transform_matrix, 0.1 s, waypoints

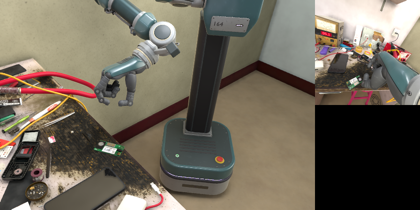R 557 -314 116, 48 -14 -87, 39 -85 35, 11, tips 17 28 106, 17 65 108, 6 43 74, -10 40 66, -22 39 60. Camera 1067 -168 523, -79 -5 -61, -10 99 4
matrix: 0.790 0.387 0.476 0.557 0.502 -0.854 -0.137 -0.314 0.353 0.347 -0.869 0.116; gripper: 0.011; thumb: 0.017 0.028 0.106; index: 0.017 0.065 0.108; middle: 0.006 0.043 0.074; ring: -0.010 0.040 0.066; little: -0.022 0.039 0.060

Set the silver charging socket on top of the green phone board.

matrix: 0.806 0.431 0.405 0.549 0.529 -0.832 -0.168 -0.361 0.264 0.349 -0.899 0.100; thumb: 0.017 0.025 0.106; index: 0.018 0.062 0.107; middle: 0.006 0.043 0.076
